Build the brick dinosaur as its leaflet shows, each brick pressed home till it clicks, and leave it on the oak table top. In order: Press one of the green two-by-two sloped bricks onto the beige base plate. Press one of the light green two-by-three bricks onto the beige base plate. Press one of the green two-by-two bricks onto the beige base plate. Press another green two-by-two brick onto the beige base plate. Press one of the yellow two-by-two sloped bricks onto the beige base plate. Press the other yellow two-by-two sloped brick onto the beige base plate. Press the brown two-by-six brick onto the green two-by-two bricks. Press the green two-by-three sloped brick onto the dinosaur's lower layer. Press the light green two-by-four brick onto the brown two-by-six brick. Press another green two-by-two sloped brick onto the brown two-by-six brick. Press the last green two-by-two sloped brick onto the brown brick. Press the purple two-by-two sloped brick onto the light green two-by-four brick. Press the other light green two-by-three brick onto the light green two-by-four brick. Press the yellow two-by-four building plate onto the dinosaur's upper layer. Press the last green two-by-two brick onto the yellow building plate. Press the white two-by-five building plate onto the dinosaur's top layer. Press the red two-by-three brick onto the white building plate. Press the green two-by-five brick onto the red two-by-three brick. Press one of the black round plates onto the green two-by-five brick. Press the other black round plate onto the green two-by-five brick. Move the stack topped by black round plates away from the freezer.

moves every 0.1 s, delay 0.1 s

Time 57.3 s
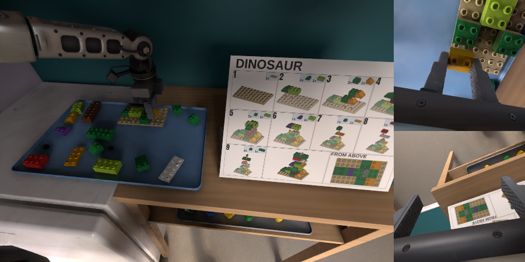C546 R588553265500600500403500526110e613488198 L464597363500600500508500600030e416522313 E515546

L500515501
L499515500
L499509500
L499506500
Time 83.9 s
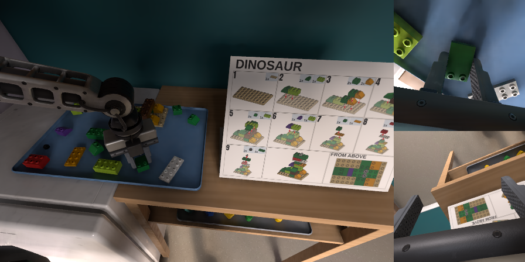C546 R588554265500600500403500526110e613488198 L462606321500600500591500541031e398525301 E515546

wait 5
L500493500
L499485503500498500500
L495478518500490500500
L490475534500480500500
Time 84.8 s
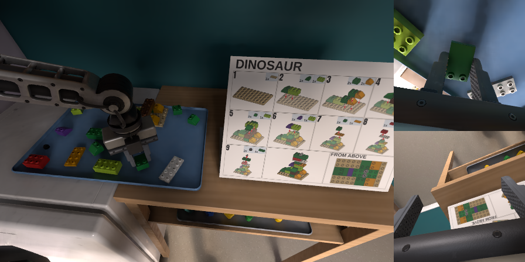C546 R588554265500600500403500526110e613488198 L461602322500600500590500544030e397523300 E515546

L485476549500472500500e503490501
L483479557500467500500e509489506
L482481561500464500500
L482484561500464501500
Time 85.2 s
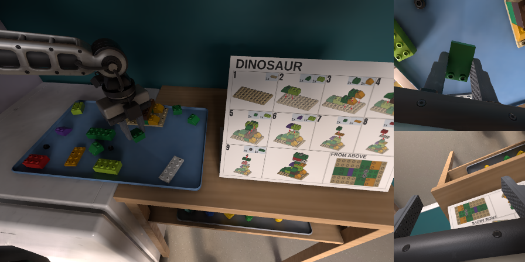C546 R588554265500600500403500526110e613488198 L456593340500600499568500573030e398520301 E515546

L481488561500464501500
L482492558501466501500
L487504543501475500500
L493515525501486500500
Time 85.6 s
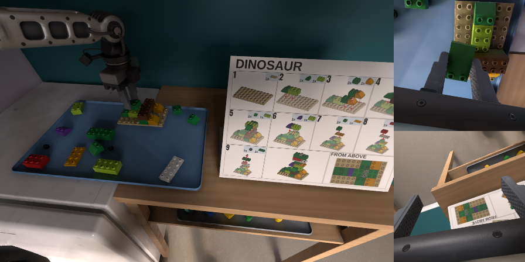C546 R588554265500600500403500526110e613488198 L448587366500600499522501598030e408519308 E515546

L496516511501494501500
L499509503
L500504500
hold
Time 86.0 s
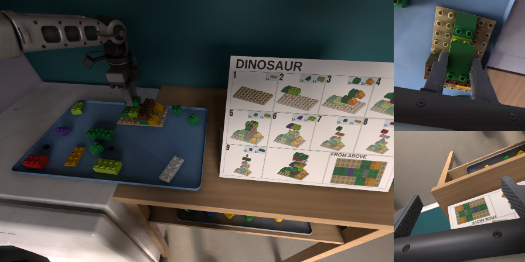C546 R588554265500600500403500526110e613488198 L446592372500600500509500600030e412522311 E515546

hold
hold
L500507500
L501514500500501499500
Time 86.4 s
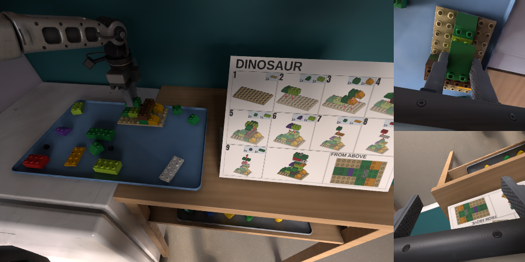C546 R588554265500600500403500526110e613488198 L446593372500600500509500600030e412523311 E515546

L501514500
L501509500
L501506500
L500505500
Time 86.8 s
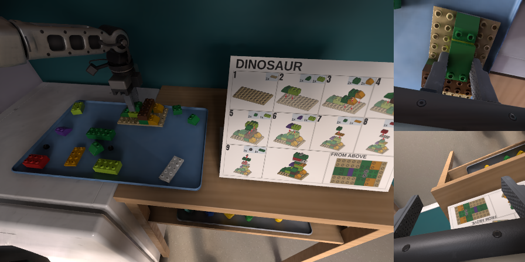C546 R588554265500600500403500526110e613488198 L447598372501600500510500599030e412525312 E515546

L500507500
L500510500
L500513500
L500516500
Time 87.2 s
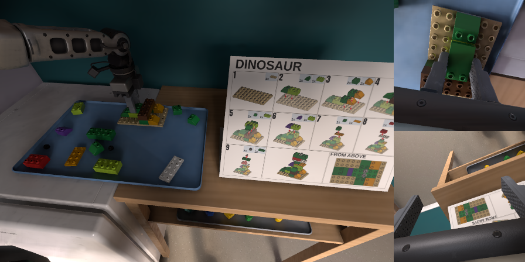C546 R588554265500600500403500526110e613488199 L447599373501600500510500599030e412526312 E515546

L499514500
L499513500
L499508500
L500502500
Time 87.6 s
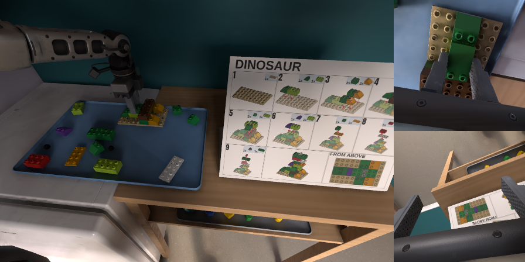C546 R588554265500600500403500526110e613488199 L447600373500600500510500599030e413526313 E515546

L500501500
hold
hold
hold
L500500499500500500511
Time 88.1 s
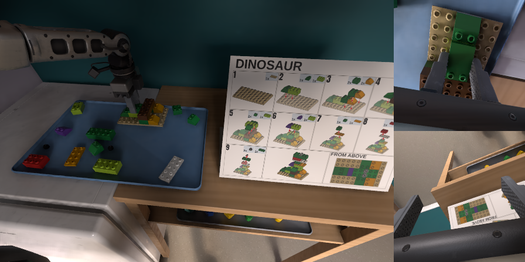C546 R588554265500600500403500526110e613488198 L447600373500600500510500599030e413526312 E515546

L500498499
L499490500
L499482497500500500504
L497480482
